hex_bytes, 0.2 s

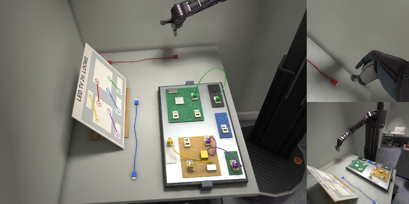R 59 873 1165, 3 100 0, -8 0 100, 10, tips 12 23 104, 13 55 105, 5 37 62, -8 34 56, -18 33 50. Base. Camera 1040, -5 78 63, 100 6 0

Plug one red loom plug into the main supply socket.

801806832800800800DEE800800800800800800800800800800800800800800800800800800
